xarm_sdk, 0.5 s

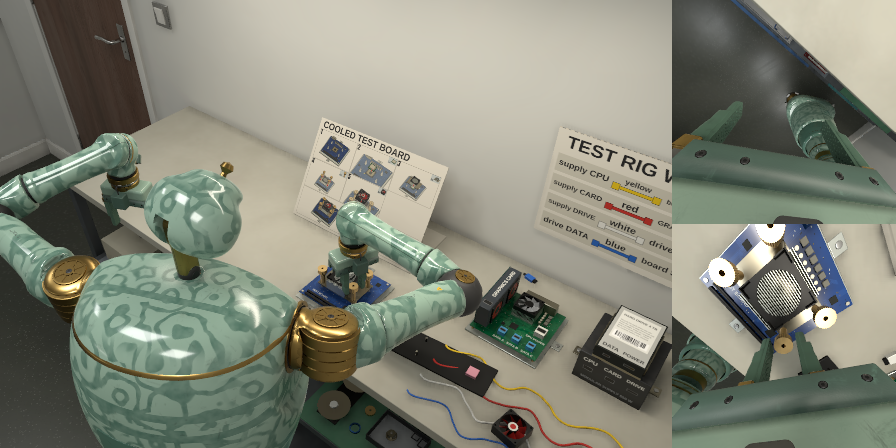R 452 -187 933, 0 0 -100, 68 -74 0, 32. L 396 340 1064, 0 0 -100, 0 -100 0, 110. Base. Camera -532 -437 1981, 73 22 -64, 27 -96 -2
right.set_servo_cartesian([451.5, -187.3, 932.7, 179.8, 0.1, 42.7])
right.set_gripper_position(250)
left.set_servo_cartesian([395.8, 339.8, 1063.7, 180.0, 0.2, -0.2])
left.set_gripper_position(850)
base.move(0.0, 0.0, 0.0)

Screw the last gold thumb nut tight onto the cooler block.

right.set_servo_cartesian([451.5, -187.6, 932.8, 180.0, 0.1, 83.3])
right.set_gripper_position(142)
left.set_servo_cartesian([395.7, 339.5, 1063.8, 180.0, 0.2, -0.2])
base.move(0.1, 0.0, 0.0)
